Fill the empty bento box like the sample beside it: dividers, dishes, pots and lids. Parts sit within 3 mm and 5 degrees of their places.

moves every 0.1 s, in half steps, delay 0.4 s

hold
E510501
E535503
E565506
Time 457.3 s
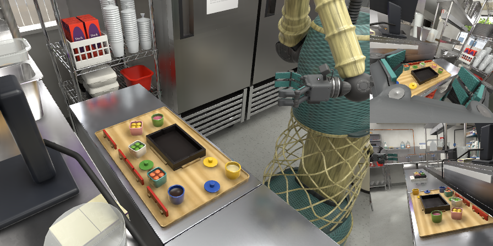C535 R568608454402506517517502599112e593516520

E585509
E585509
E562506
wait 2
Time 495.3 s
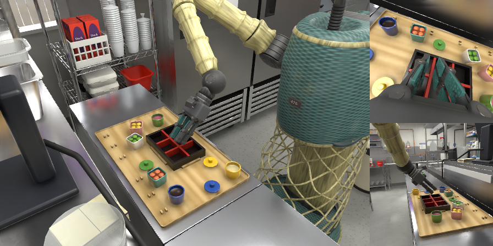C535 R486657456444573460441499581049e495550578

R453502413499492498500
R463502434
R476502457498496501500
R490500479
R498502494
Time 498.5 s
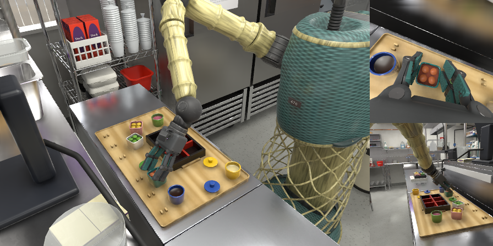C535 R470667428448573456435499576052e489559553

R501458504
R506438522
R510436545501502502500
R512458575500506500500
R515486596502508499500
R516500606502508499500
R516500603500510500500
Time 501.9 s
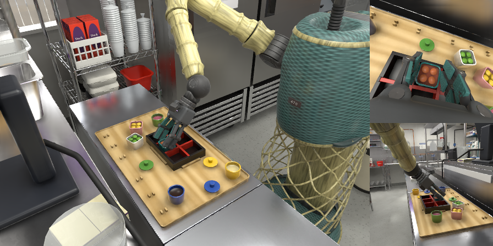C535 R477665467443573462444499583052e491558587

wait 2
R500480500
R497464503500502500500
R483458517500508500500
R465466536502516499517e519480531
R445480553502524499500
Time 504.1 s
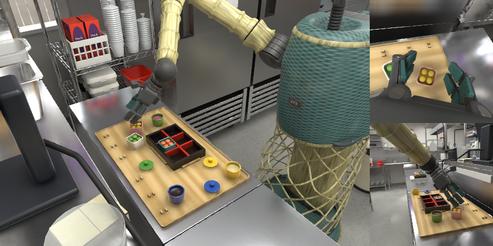C535 R442657501435576497495500600075e496558607

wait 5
R503514500500500500492
R503530500
R503536500
R500532500
R500526500500502500500
R503522500
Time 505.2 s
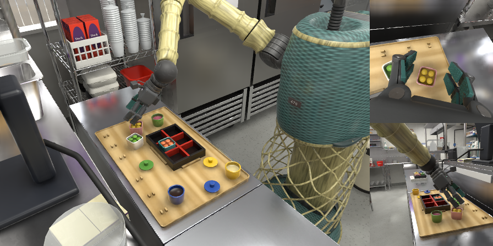C535 R443659501434575497495500600071e495559606

R502512499
hold
hold
R502500499500500500481
hold
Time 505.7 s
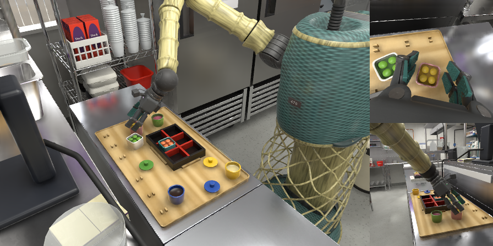C535 R443667501435576498496499600067e493561604

R500500500
hold
R501500502500500500493
hold
R502500499500500500504
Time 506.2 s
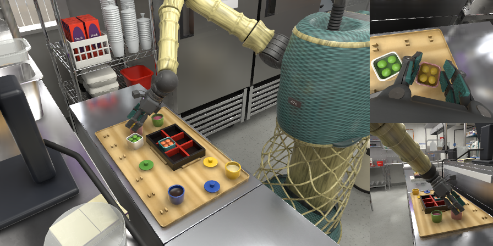C535 R442667501435576498496500600052e493561604

hold
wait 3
R500482500
R504460499500498500500
R517440495500494500500
R535436491500488500500
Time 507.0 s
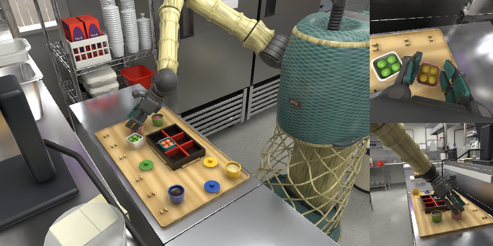C535 R443667501435576497496500600052e493561604

R556456483500478500500
R575482477502468499500
R584498474502464499500
R585502476500466500500
R584502477500466500500
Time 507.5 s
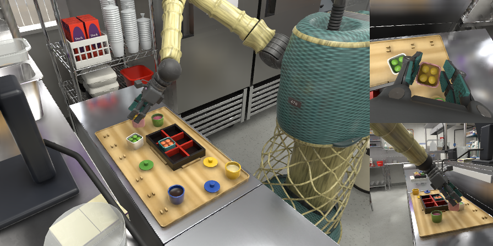C535 R450655499435576491486500599052e498556610

R580502476500468500500
R567502479500472500500
R555504484499476498500
R539506490500484497500
R524508495500490500500
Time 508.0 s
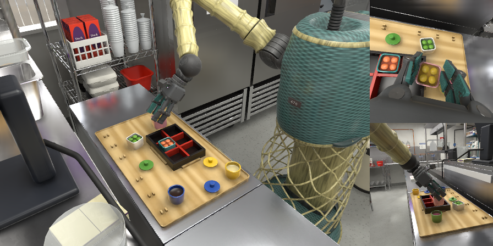C535 R474655492442575470454499589052e500556615

R513506494500494500500
hold
R500500500
hold
hold
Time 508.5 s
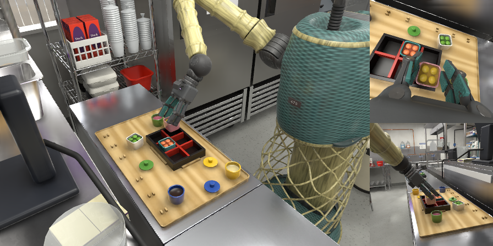C535 R481657490446576464444499583052e500557616

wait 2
R502506499
R500514497500502500500
R500520497
R502522499
R501526502
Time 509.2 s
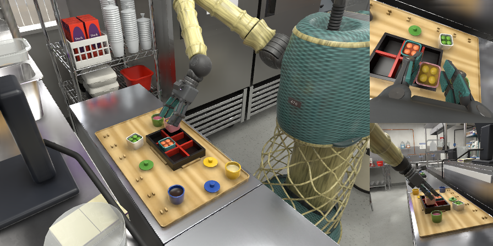C535 R481657490446576464444499583052e500557616

R500528500
R500524500
R502516499
R502506499
hold
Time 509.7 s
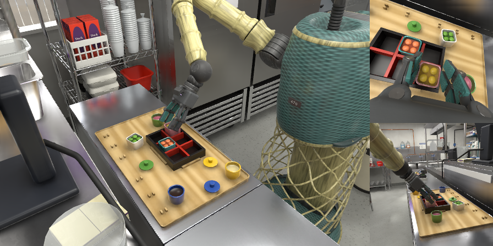C535 R481664489446576464445500583052e497560613

hold
R500504500502500499510
R500504500502500499506
hold
hold
hold
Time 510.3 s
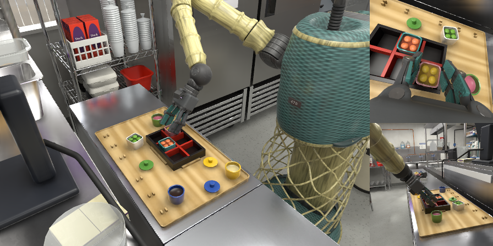C535 R481666489446576464444500583052e496561612

hold
hold
R502482499
R497464497
R475456490498494501500
R452462481498488501517
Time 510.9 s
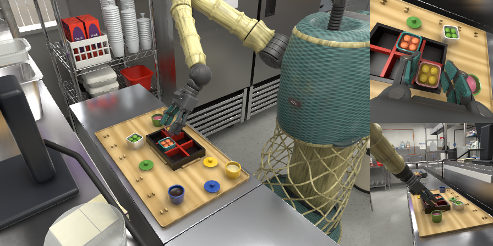C535 R481666489446576464444499583058e496561612

R427478474498484501500
R414490469498482501500
R410496467498482501500
R411498469498480501500
R421500471498482501500
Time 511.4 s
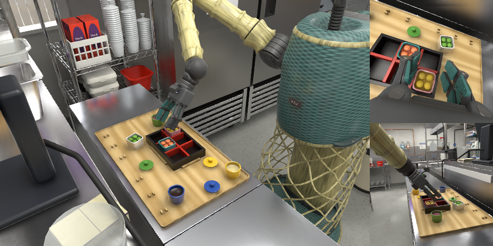C535 R474658487448576461440500580073e499558615

R431500476498486501500
R452500481498490501500
R470498487500492503500
R488498495
R497502500
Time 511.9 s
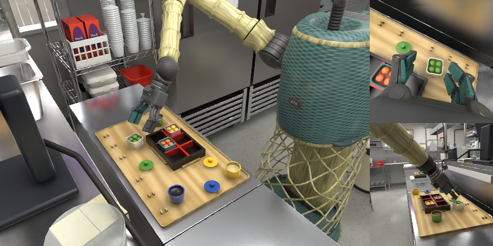C535 R449658478455575452426500568075e496559610

R500502500
hold
hold
hold
hold
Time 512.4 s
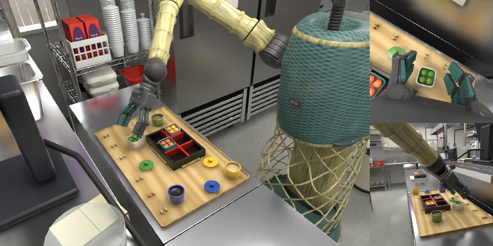C535 R445658477456575450424499565075e496559609

R503516500499500498492
R503530500
R501536502
R501530502
R503526500
R502522499
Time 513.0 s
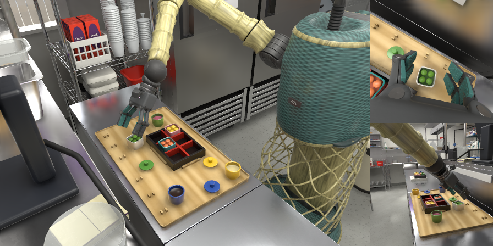C535 R445660477457575450424500565068e494561608

R502514499
hold
hold
R500498500502500499481
R500500500
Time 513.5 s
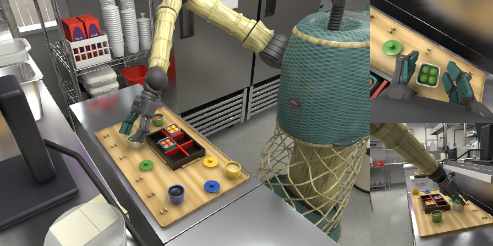C535 R445668477457575450424500565067e492565608

hold
R502500499500500500493
hold
hold
R502502499500500500504
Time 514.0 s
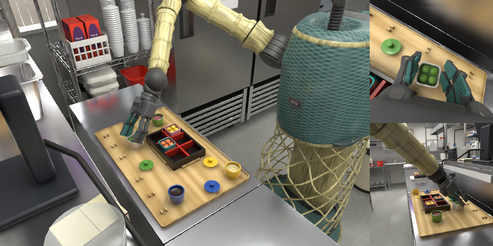C535 R445668477457575450424500565052e492565607

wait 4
R502480499
R504458499
R513434497500502500500
R527424492501504502500
R559446483501508502500
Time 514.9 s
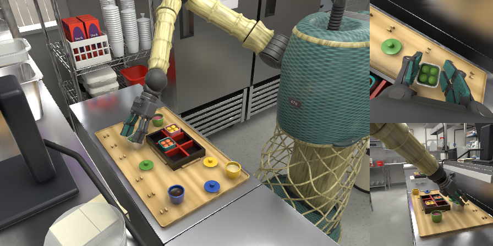C535 R445666477457575450424500565052e492564608

R588476476500512500500
R601496473500514500500
R603502471500514500500
R601504473500514500500
R603504471502514499500
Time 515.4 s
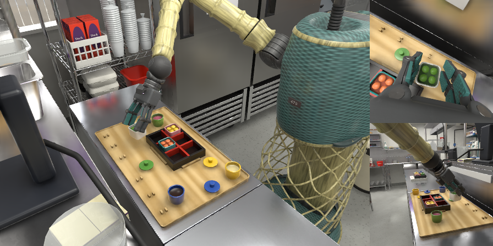C535 R457653474454575453428500569052e498554607

R601502473502514499500
R597502474500512500500
R582506479500510500500
R562510483502508499500
R540516489502506499500
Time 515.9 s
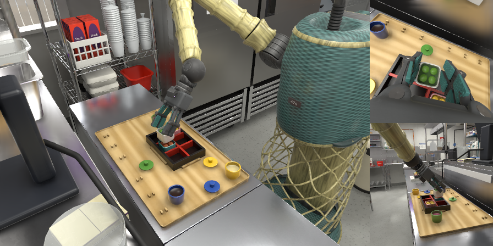C535 R482653467448575459437499578052e499547591

R526518493
R514514498
R504506499
R500502500
hold
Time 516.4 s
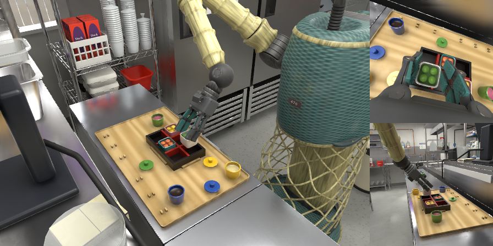C535 R499655463445575463444499583052e499543576

hold
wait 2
R499506498
R496514498
R497520500
R500522500
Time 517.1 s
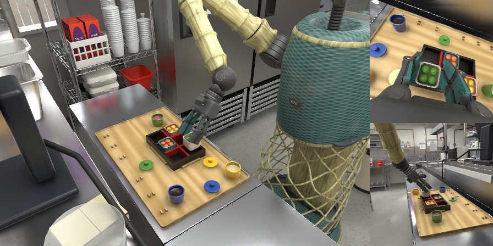C535 R500657462445575463444499583052e499544575

R503524500
R502524499
R499520498
R500514500
R500506500
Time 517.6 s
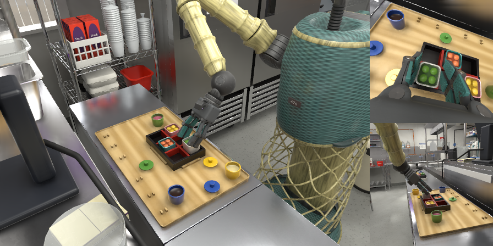C535 R499663462445575463444499583052e496547573

hold
R502502499500500500500
hold
hold
R502502499500500500510
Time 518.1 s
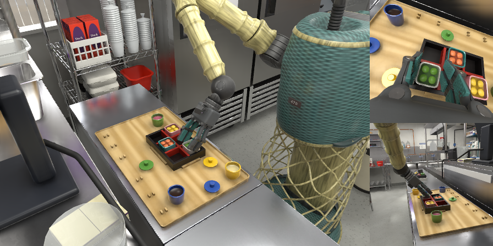C535 R499665462445575463444499583052e495549571

R500502500500500500506
R500502500
hold
hold
hold
R502478499
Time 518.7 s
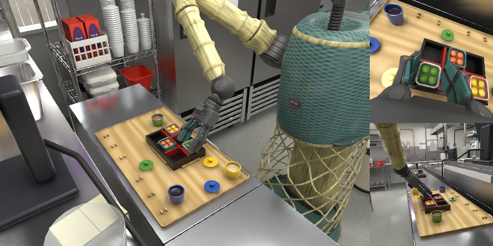C535 R499666462445575463444500583058e495549571

R500460494
R495456467500494500500
R487466434498488501517
R479482409498484501500
R478494399498480501500
R479498397498480501500
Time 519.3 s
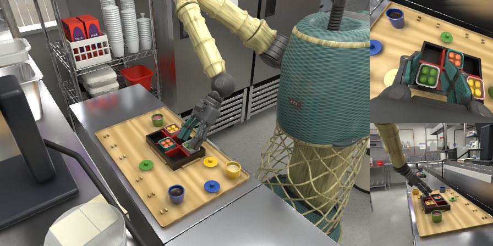C535 R499659459446575462442500582058e497546572

R480500395498480501500
R480500395498480501500
R480502398497480503500
R481500405496480501500
R484500418497484500500
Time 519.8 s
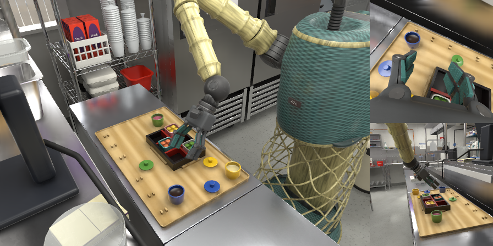C535 R493657436451574454431499572075e497547556

R487500440498488501500
R493500461498492501500
R497500481
R500502494
hold
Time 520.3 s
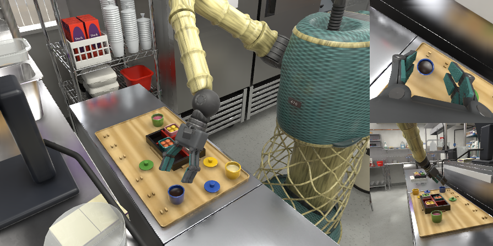C535 R488657411459573446420499560075e497551542

hold
R500500500500498500500
hold
hold
hold
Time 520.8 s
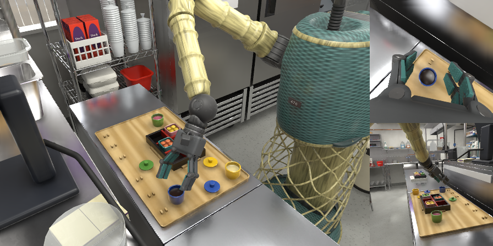C535 R487657407460573445419499558075e497552540

R500514503500500500492
R495528504
R495534504
R498530501
R500526500
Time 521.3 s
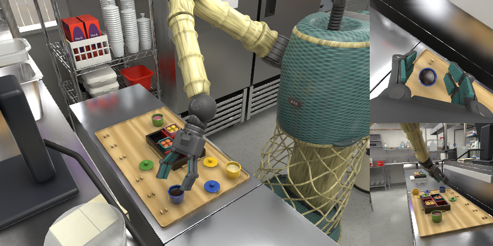C535 R487658408460573444418499557071e496553540

R502522499
R500514500
hold
hold
R502498499500502500481
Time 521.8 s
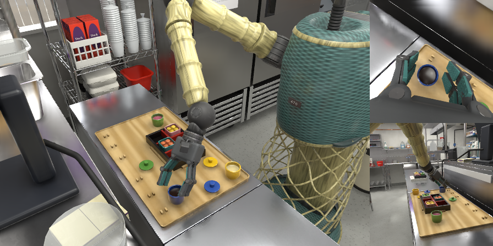C535 R486666408460573444418499558067e493558539

R502500499
hold
R500502500500500500494
hold
hold
